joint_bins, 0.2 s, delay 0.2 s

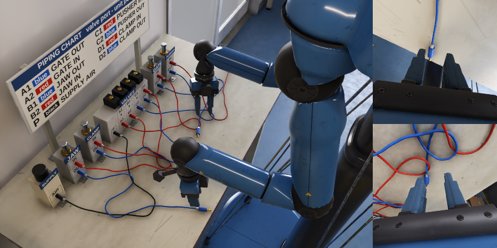R joints -8 1 95 18 -106 -117, 394 -104 67, -21 26 -94, -78 -62 0, 34. L joints 6 -23 119 3 -106 -164, 253 223 68, -16 -7 -98, 37 -93 1, 34. Torso joints 715. Base. Camera 43 733 1030, 29 -59 -76, -87 -49 4

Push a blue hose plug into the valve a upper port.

128 128 129 128 128 128 93 128 127 128 128 128 128 93 128 128 128 128
